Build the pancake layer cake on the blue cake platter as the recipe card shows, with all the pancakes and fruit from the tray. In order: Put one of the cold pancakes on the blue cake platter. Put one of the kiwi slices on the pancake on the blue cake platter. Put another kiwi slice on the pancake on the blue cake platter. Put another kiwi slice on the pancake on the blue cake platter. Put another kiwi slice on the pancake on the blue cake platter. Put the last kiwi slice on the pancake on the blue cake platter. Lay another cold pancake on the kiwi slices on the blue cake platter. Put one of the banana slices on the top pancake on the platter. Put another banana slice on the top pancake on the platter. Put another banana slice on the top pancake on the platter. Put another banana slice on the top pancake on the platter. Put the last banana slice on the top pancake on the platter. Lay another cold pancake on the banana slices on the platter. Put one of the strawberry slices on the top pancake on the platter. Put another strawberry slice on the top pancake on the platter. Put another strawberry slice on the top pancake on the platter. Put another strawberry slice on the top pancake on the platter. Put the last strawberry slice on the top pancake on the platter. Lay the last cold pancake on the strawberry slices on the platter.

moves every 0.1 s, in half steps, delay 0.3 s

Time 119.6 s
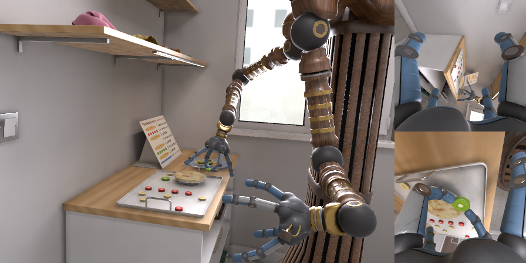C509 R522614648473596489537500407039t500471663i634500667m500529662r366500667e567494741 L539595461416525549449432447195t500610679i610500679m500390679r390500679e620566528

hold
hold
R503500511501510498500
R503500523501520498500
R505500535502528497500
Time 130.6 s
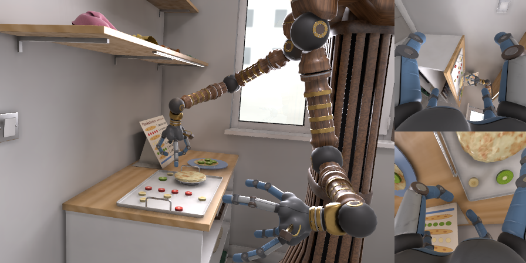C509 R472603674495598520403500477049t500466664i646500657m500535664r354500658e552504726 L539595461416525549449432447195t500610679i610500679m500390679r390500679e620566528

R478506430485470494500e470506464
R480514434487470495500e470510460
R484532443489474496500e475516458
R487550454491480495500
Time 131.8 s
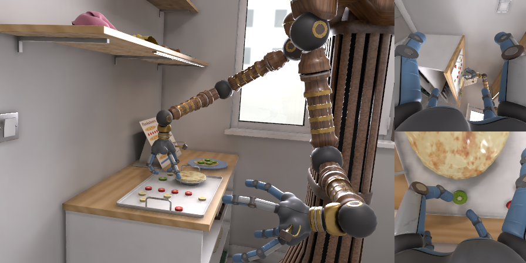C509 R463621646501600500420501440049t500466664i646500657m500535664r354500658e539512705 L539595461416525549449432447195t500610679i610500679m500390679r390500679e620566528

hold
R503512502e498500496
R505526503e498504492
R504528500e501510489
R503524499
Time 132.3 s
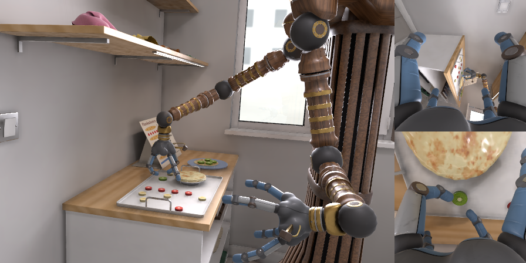C509 R463622646500600500420500440049t500466664i646500657m500535664r354500658e540513705 L539595461416525549449433447195t500610679i610500679m500390679r390500679e620566528

R502518501
R502510501
R502504501
R502502501
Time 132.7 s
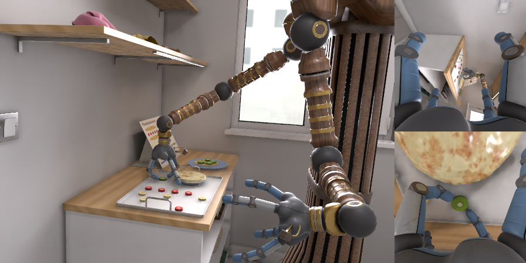C509 R464628646501600500420501440049t500466664i646500657m500535664r354500658e540515703 L539595461416525549449432447195t500610679i610500679m500390679r390500679e620566528

Rt500503499m500497499
Rt500505499m500495499
hold
Rm500495500
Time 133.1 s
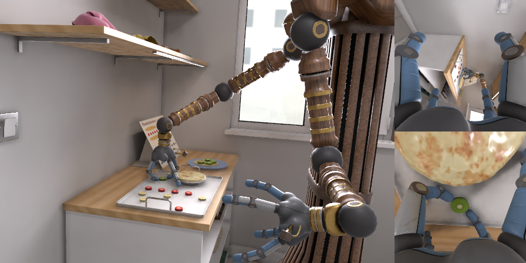C509 R464629646500600500420500440049t500466664i646500657m500534663r354500658e540516702 L539595461416525549449432447195t500610679i610500679m500390679r390500679e620566528

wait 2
Rt500500499i500500501m500496499
Rt500501499i498500502m500495498r504500504
Ri495500505r507500506
Ri493500506r507500506
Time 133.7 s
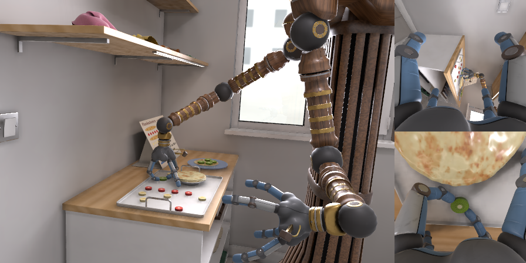C509 R463629646500600500420500440040t500470663i646500657m500530663r354500658e540516702 L539595461416525549449433447195t500610679i610500679m500390679r390500679e620566528

Ri493500506r504500503
Ri496500503r503500503
Ri497500502r503500502
R502496501r503500502
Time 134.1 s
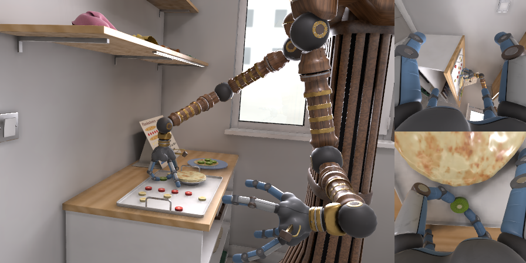C509 R463630646500600500420500440039t500469663i642500661m500528662r360500663e540516702 L539595461416525549449433447195t500610679i610500679m500390679r390500679e620566528

R502492501i496500503
R502486501i496500503r502500501
R502480501
R502472501
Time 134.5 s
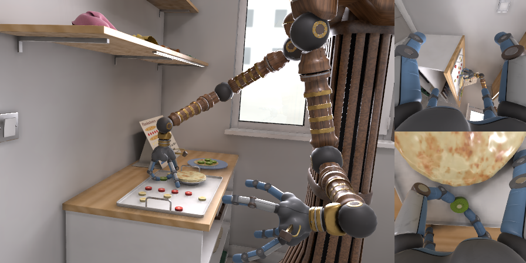C509 R464629646501600500420501440038t500469663i638500664m500527662r364500666e540516702 L539595461416525549449433447195t500610679i610500679m500390679r390500679e620566528

R502464501
R502456501
R503452499e496476516
R502458501e495476513
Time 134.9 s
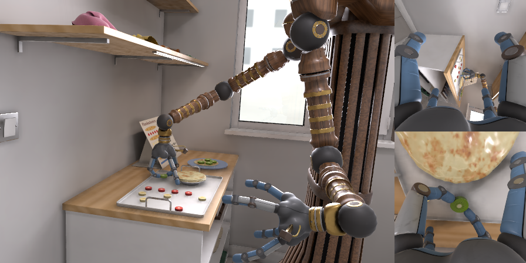C509 R464626646500600500420500440038t500469663i635500667m500527662r366500667e540514704 L539595461416525549449433447195t500610679i610500679m500390679r390500679e620566528

R501468503500500500500
R503480499
R503488499
hold
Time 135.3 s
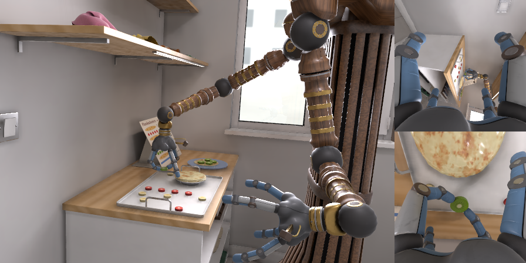C509 R463615646500600500420500440038t500469663i635500667m500527662r366500667e539510708 L539595461416525549449432447195t500610679i610500679m500390679r390500679e620566528

R502496501
hold
hold
R507488511500508500500
R516478525500516500500
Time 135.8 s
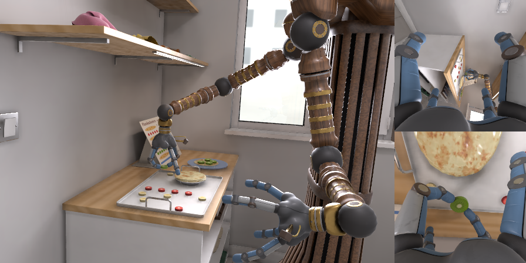C509 R464613646500600500420500440038t500469663i635500667m500527662r366500667e539509709 L539595461416525549449433447195t500610679i610500679m500390679r390500679e620566528

R526480547499524502500
R536488569500530500500e547500555
R545496586500532500500e556500560
R549498592500530500500e566502561
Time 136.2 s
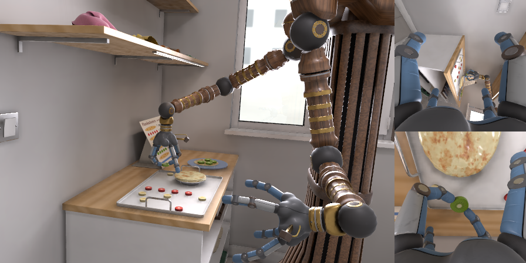C509 R465610649500600500415500447038t500469663i635500667m500527662r366500667e541508712 L539595461416525549449433447195t500610679i610500679m500390679r390500679e620566528

R550500593498530499500e571506557
R550500593499532497500e571504552
R550500593501532498500e572502548
R549498592500530500500e571500545
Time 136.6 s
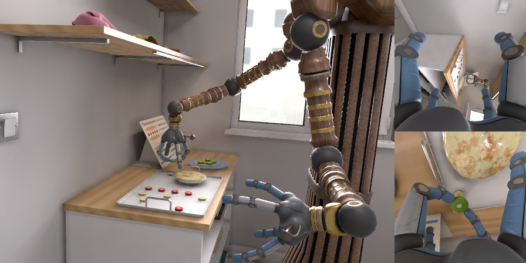C509 R474610665499600500406499466038t500469663i634500667m500527662r366500667e554509725 L539595461416525549449432447195t500610679i610500679m500390679r390500679e620566528

R549498592500530500500e573500542
R550498593501532498500e571500536
R550498593501532498500e572500532
R549498592501530498500e570498526
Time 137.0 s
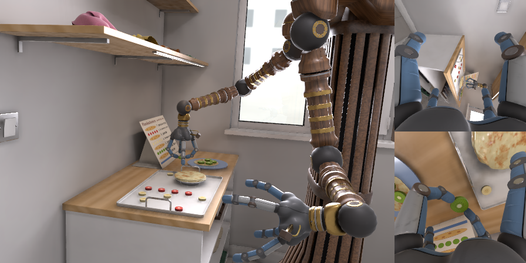C509 R486610688499600499400499492038t500469663i634500667m500527662r366500667e571509736 L539595461416525549449432447195t500610679i610500679m500390679r390500679e620566528

R549500592500530500500e569496524
R549500592500532500500e568496523
R550498591501532498500e565498519
R550500591501530498500e561498514
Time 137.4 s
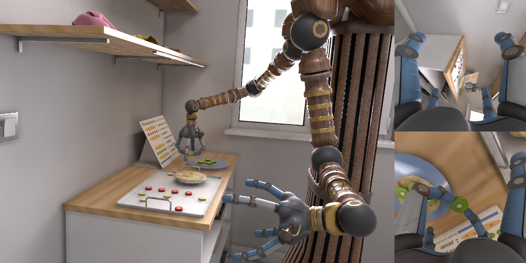C509 R495610706500600500401500513038t500469663i634500667m500527662r366500667e588509743 L539595461416525549449432447195t500610679i610500679m500390679r390500679e620566528

R547514587503530499500e556504507
R542530579503530499500e547512499
R529544551500526500500e526522492
R514550524500520500500e508526486
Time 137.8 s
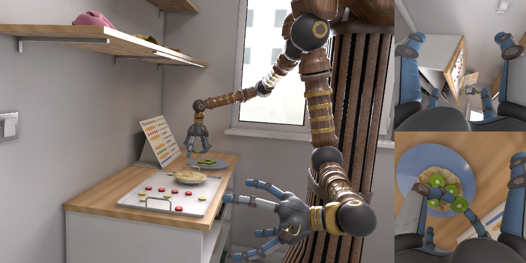C509 R507610729500600500408500539038t500469663i634500667m500527662r366500667e603509748 L539595461416525549449432447195t500610679i610500679m500390679r390500679e620566528

R504540505502512501500
R502522501
R502514497
R502514497
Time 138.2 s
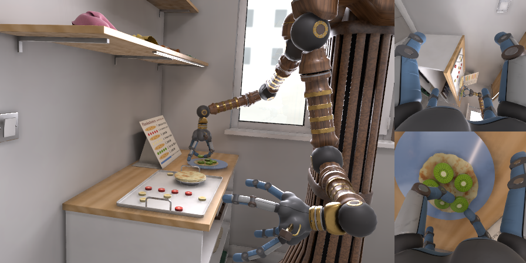C509 R512620739500600499416501555038t500469663i634500667m500527662r366500667e610513746 L540595461416525549449432447195t500610679i610500679m500390679r390500679e620566528

R502512497
R501508498
Rt500500499i503500498m500500499r497500498
R501500498t500498500i508500494m500504500r492500494
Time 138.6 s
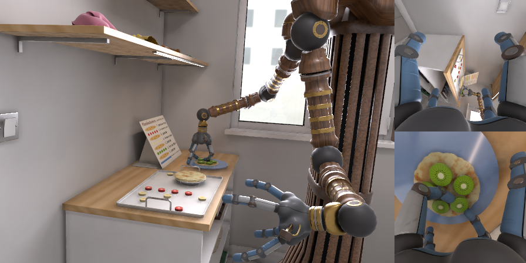C509 R512624739500600500417500555038t500469663i634500667m500527662r366500667e609516744 L539595461416525549449432447195t500610679i610500679m500390679r390500679e620566528

Rt500497500i511500491m500506501r489500492
Rm500506501r491500493
hold
hold
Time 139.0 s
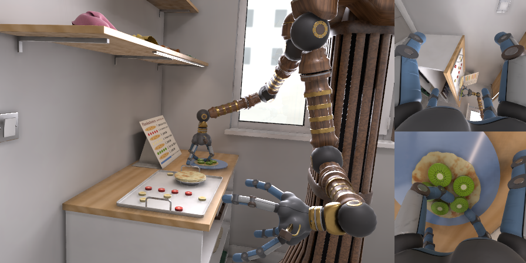C509 R512625739500600500417500555041t500468663i639500663m500529662r361500663e609516744 L539595461416525549449432447195t500610679i610500679m500390679r390500679e620566528

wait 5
R502498497
hold
hold
hold
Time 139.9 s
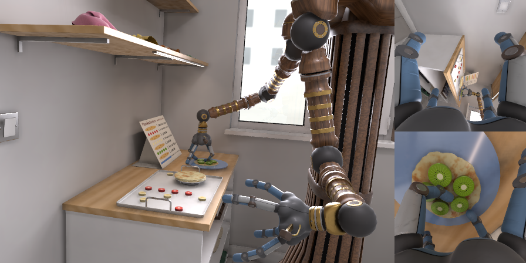C509 R512625739500600500416500555048t500466663i646500658m500534663r354500658e609516744 L539595461416525549449432447195t500610679i610500679m500390679r390500679e620566528

R501486498
R501472498
R503452499
R502436497t500498503m500503504e505468519
R498418483500508500500t500494509m500507510e505466519
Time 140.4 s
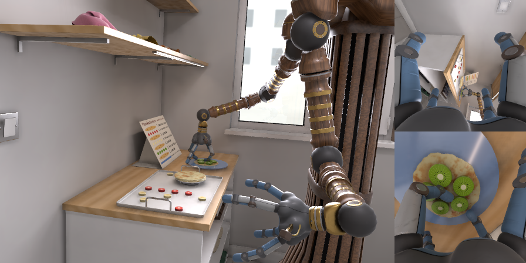C509 R512625739500600500416500555048t500466663i646500658m500534663r354500658e609516744 L539595461416525549449432447195t500610679i610500679m500390679r390500679e620566528

R496414463500516500500t500490515m500508513e504474514
R492440433502522501500m500507510e496498500
R486472407503526502500m500505506e484520488
R484492392502528504500e473536478
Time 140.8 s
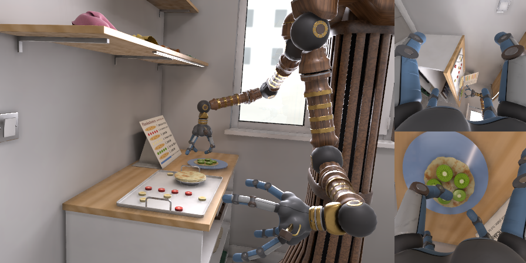C509 R512609737499600501419499558057t500462669i646500658m500539670r354500658e612510748 L540595461416525549449432447195t500610679i610500679m500390679r390500679e620566528

R485498390501528503500e470542471
R485498393502530501500e465544468
R485498393503530502500t500498500e458544465
R485500390503528502500e457546459
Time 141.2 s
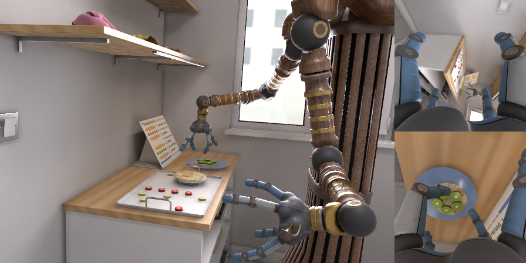C509 R509603720498600503430496571070t500456678i646500657m500546678r354500658e609513746 L539595461416525549449432447195t500610679i610500679m500390679r390500679e620566528

R486500391503528502500e454546455
R485500393503528502500e450546451
R484498394503528502500e447544447
R485498393503528502500e446544441
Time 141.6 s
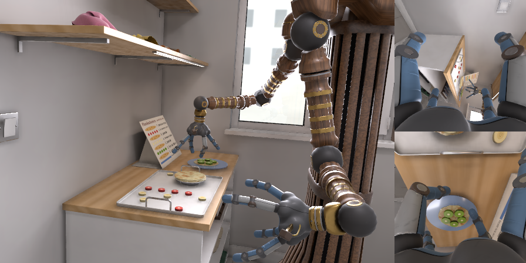C509 R505603697497600505448494585072t500455678i646500657m500546679r354500658e601523738 L539595461416525549449432447195t500610679i610500679m500390679r390500679e620566528

R485500393505530503500e444542436
R484500394505530503500e443540431
R484498394503528502500e443536426
R484498394503528502500e443534422
